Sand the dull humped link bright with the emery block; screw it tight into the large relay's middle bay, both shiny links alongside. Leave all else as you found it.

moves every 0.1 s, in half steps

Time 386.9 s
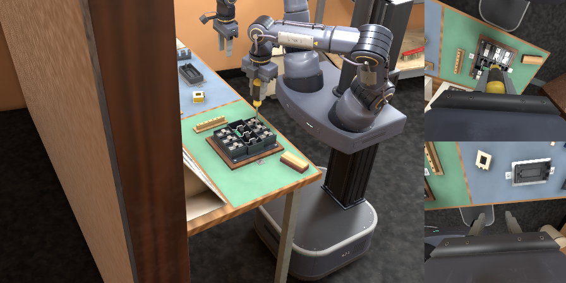C539 R510719655500600500451500587045e569632699 L535711570500600500566500425029e604646534

L503490501501514502500
L503490501501460502500
L503494501500418500500
L502498499500400500500e505486517
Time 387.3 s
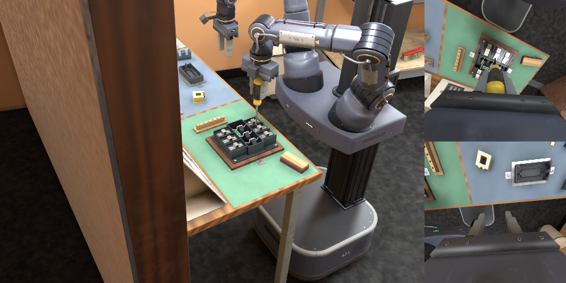C539 R510719655500600500451500587045e569632699 L535710570500600500581500442029e605644536

L502498499500396500500
L504498499500398500500
L504498499500398500500
L504498500500396500500
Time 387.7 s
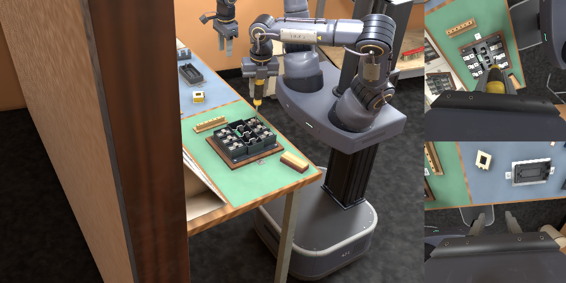C539 R510719655500600500451500587045e569632699 L535710570500600500598500518029e607641540

L503498501500396500500
L503498501500396500500
L503498501500398500500
L503498501500398500500
